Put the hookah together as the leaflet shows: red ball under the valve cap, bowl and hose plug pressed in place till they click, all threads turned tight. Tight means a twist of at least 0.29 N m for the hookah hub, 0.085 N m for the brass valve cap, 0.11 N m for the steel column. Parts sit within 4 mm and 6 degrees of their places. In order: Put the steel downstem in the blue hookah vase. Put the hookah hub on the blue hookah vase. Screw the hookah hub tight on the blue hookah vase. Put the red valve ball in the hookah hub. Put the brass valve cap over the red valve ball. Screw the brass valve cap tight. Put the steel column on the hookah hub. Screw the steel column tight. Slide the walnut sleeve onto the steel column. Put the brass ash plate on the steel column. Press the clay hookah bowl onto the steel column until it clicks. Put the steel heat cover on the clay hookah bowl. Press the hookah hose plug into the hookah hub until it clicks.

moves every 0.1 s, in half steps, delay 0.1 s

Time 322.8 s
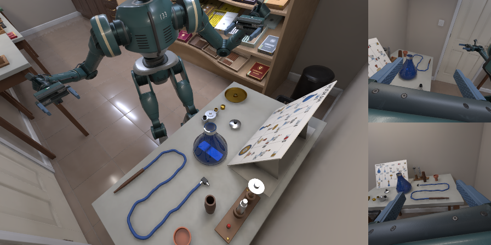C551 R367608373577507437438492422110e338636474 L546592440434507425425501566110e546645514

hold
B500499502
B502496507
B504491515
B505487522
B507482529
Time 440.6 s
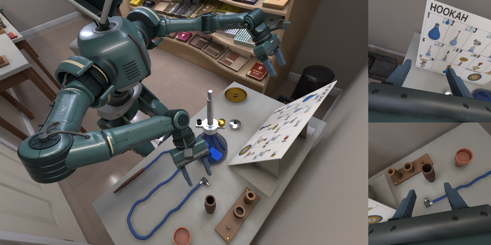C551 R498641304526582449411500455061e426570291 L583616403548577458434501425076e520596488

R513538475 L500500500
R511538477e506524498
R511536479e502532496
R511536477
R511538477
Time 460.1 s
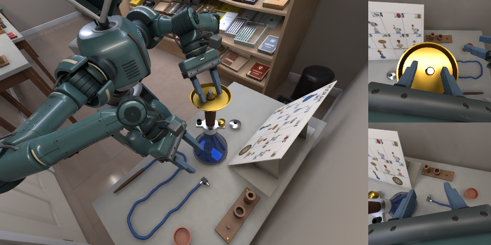C551 R496609306561577480468500405061e394574288 L510595349528583452413501450050e516578442

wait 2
R493512480500512500519 L498492504
R484526459502524502500 L496480508
R479536447502532504500 L491460514
R477540445502536504500 L489444519
R477544447502536504500 L492440528
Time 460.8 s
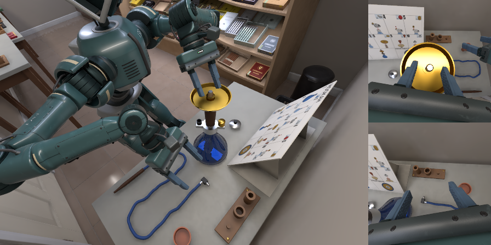C551 R492616295553578468448501414080e392577288 L508587352528583452413501450050e516574442

R477546449502534504500 L500444532
R476550455502530502500 L518458537498500500500
R474554459502528502500 L538476542496498500500
R476558465502526502500 L560498547496496498500e519522553
R478558469502526502500 L573518550496496498500e521536561
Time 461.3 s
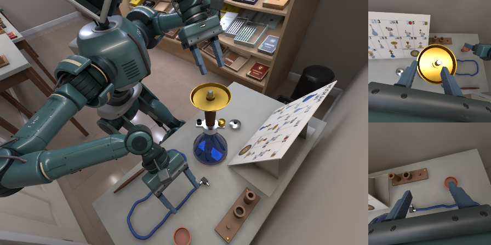C551 R486630283541580457426501432080e391580288 L516578363530582451414501449050e519572452

R476562471502524502500 L579538550496496498500e520548567
R475560473500522502500 L575550548496498496500
R475560473502520502500 L570564546496498496500
R477558475502520502500 L568574544496496498500
R481550479502518502500 L562576539496496498500
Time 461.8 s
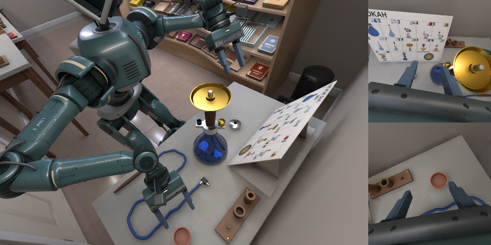C551 R480646275529582451414500449080e392582288 L535593375533579448415501447050e523586470

R485540483502514500500 L554572535496498498500
R491526487500510500500 L541552526
R494516494500506500500 L525532517498498500500
R496506498 L512514509
R498502498 L504504502
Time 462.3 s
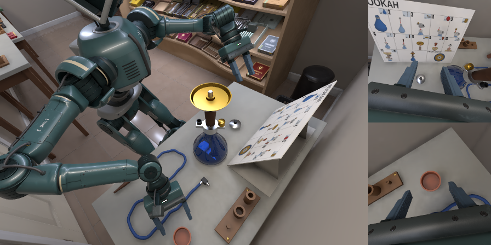C551 R477653273525582449410501457080e394583288 L545605382534577447416500446050e522594479

hold
R500500500
R500502500
R505514490
R509530482500502500500
R511538479
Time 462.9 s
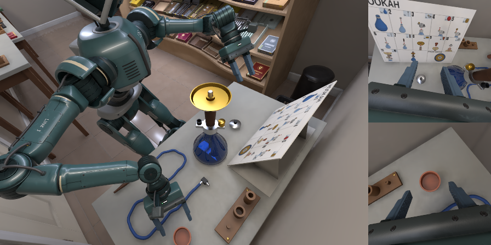C551 R478655271525582449410501457080e396584287 L545605382534577447416500445050e522594479

R511538477
R509534478
R509530480
R507522486
R504514492
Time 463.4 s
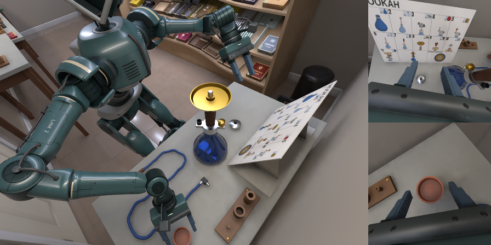C551 R481665266525582449410501457080e401585287 L545605382534577447416500445050e522594479

R500506496
R500502498
hold
hold
R502498500500500500460
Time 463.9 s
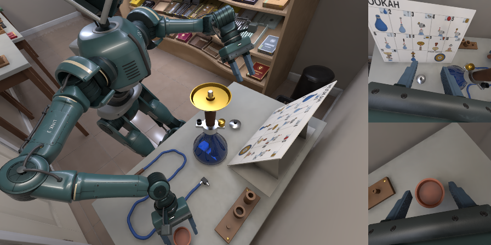C551 R481666265525582449410501457080e402585287 L545605382534577447416500446050e522594479

R500498500500500500460
R500500500500500500460
R500500500500500500460
R500500500500500500460
R500500500500500500490
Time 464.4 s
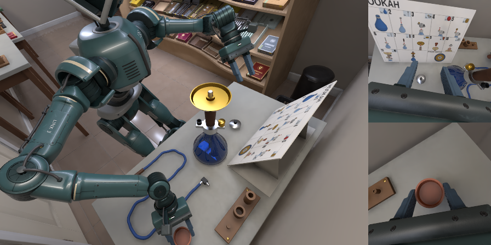C551 R481666265525582449409501457057e402585287 L545605382534577447416500445050e522594479

R500500500500500500490
R500500500500500500490
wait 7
R500490500
R500474502
R502450504500498500500
R503432510500496500500
R509418523500490500500
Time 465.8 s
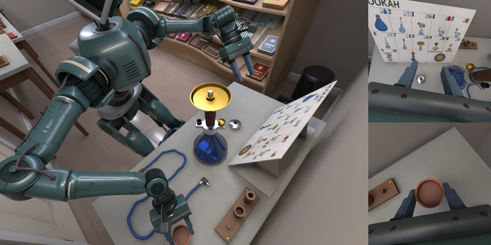C551 R481656266526582449410501456057e398584287 L545605382534577447416500446050e522594479

R512412535500486500500
R516408545500482500500
R519406549500480500500e492480504
R519404551500478500500
R519404551500480500500
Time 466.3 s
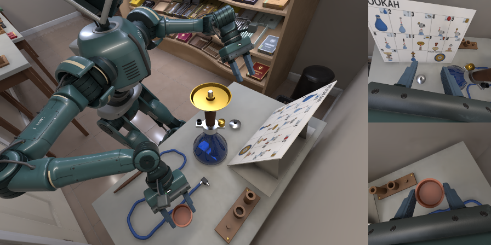C551 R485631278534582455419501441057e393580288 L545605382534577447416500445050e522594479

R517406551500480500500
R519406551500478500500
R519404553500478500500
R519404551500480500500
R519408553500480500500e526462503
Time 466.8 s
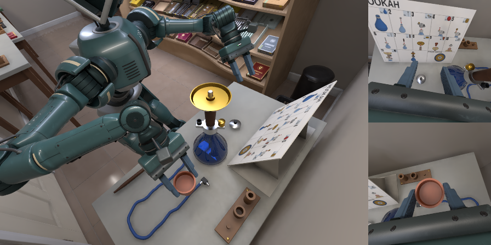C551 R490605292542582462432500426057e397574288 L545605382534577447416500445050e522594479

R519412555500478500500e526458505
R521416561500476500500e528456508
R522424565500474500500
R524432569500472500500
R524438575500470500500
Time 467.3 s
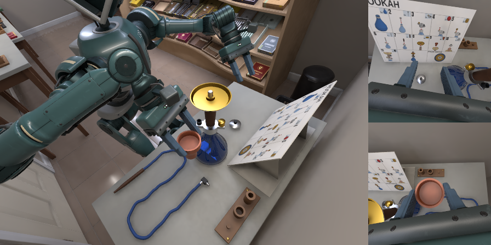C551 R495584309549583473452500412057e406562290 L545605382534577447416500445050e522594479

R526444580500468500500
R527450584500466498500
R527454584500466498500e535464518
R526460580500468500500e535464520
R519470561500476500500e529474516
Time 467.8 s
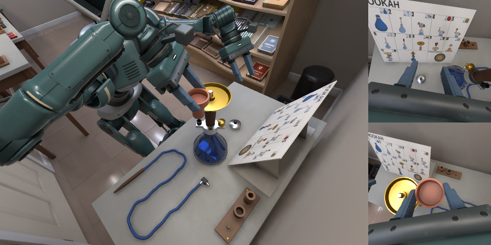C551 R502570331555582489481500402057e416552295 L545605382534577447416500445050e522594479

R512484539500484500500e518486509
R505492518
hold
hold
hold
R506502508
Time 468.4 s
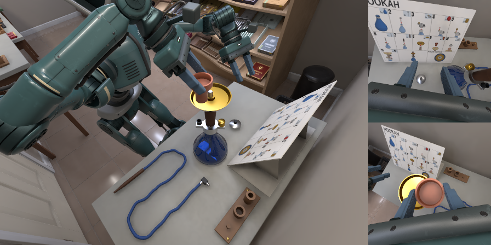C551 R504568337556582493488500401057e419550297 L545605382534577447416500446050e522594479

R511504523
R522508541502498500500
R527510556502498498500
R527510554
R520510543
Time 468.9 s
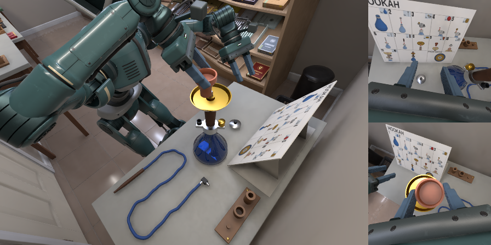C551 R508570346557582494488501401057e427547301 L545605382534577447416500445050e522594479

R513514525
R505520510
R500522502
R498522500
R500520500
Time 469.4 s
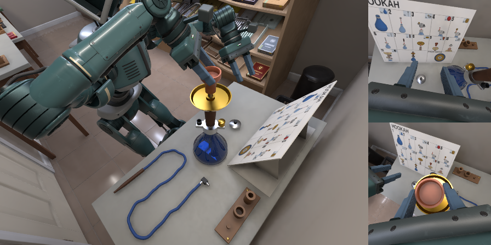C551 R511575351557582494488501401057e430548301 L545605382534577447416500446050e522594479

R500518500
R500512500
R500508500
hold
hold
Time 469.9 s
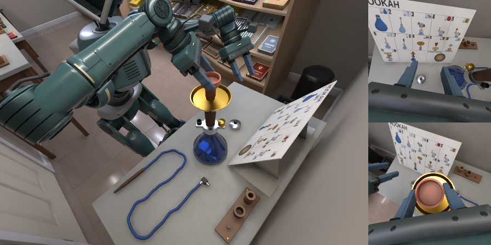C551 R511578351557582494488501401057e430549301 L545605382534577447416500445050e522594479

R500502500e496494502
R500506500
R500510500
R500518500
R500524500
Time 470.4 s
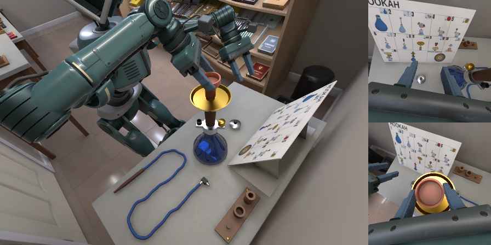C551 R511579351557582494488501401057e429548301 L545605382534577447416500446050e522594479

R500528498
R502532498
R502532500
L502502498
hold
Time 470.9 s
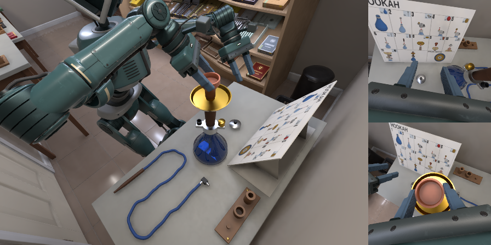C551 R510579351559581494488501401057e429549300 L544605382535577447416500445050e522594479

hold
R502528500
R502524500
R502514500
R500506500
R500500500
R498498500
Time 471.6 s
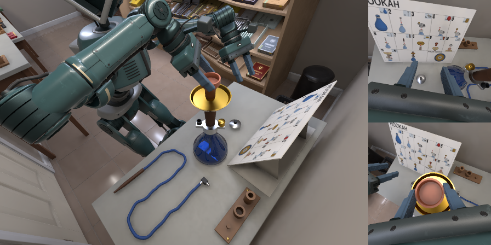C551 R511579351557582494488501401057e429549301 L545605382534577447416500445050e522594479

R498496500
hold
hold
R498498500
R500502500500500502523
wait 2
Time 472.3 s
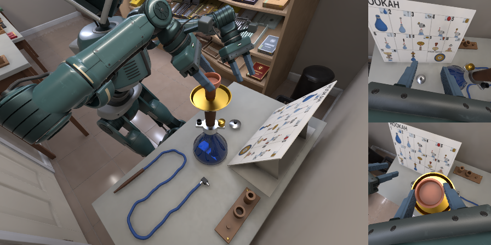C551 R511579351557582494488501401066e429549301 L545605382534577447416500446050e522594479

hold
hold
hold
R496492500 L498520504502498500489
R490480501 L496540508502496500500
